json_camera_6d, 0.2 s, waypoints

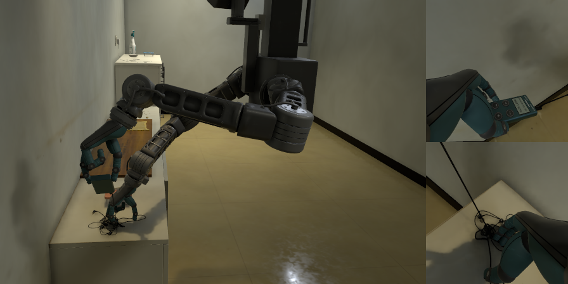R -325 287 1453, 15 94 32, -95 23 -22, 53, tips 15 13 124, 24 81 125, 6 81 125, -10 40 66. L -262 83 926, 5 99 12, 98 -7 17, 24, tips 16 -21 124, 17 -75 126, 6 -45 63, -10 -43 55. Base. Camera 715, 4 -96 -28
{"right": {"position": [-0.325, 0.287, 1.453], "rotation": [0.274, 0.269, -0.923, -0.950, 0.228, -0.215], "gripper": 0.053, "thumb": [0.015, 0.013, 0.124], "index": [0.024, 0.081, 0.125], "middle": [0.006, 0.081, 0.125], "ring": [-0.010, 0.040, 0.066]}, "left": {"position": [-0.262, 0.083, 0.926], "rotation": [-0.176, -0.106, 0.979, 0.983, -0.074, 0.169], "gripper": 0.024, "thumb": [0.016, -0.021, 0.124], "index": [0.017, -0.075, 0.126], "middle": [0.006, -0.045, 0.063], "ring": [-0.010, -0.043, 0.055]}, "base": [0.000, 0.000, 0.000]}

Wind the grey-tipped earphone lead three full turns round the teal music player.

{"right": {"position": [-0.324, 0.292, 1.457], "rotation": [0.269, 0.275, -0.923, -0.949, 0.241, -0.205], "gripper": 0.055, "thumb": [0.015, 0.013, 0.124], "index": [0.024, 0.080, 0.125], "middle": [0.005, 0.085, 0.126], "ring": [-0.010, 0.040, 0.066]}, "left": {"position": [-0.261, 0.079, 0.919], "rotation": [-0.173, -0.102, 0.980, 0.983, -0.073, 0.166], "gripper": 0.010, "thumb": [0.014, -0.047, 0.117], "index": [0.019, -0.047, 0.117], "middle": [0.006, -0.045, 0.063], "ring": [-0.010, -0.042, 0.056]}, "base": [0.000, 0.000, 0.000]}
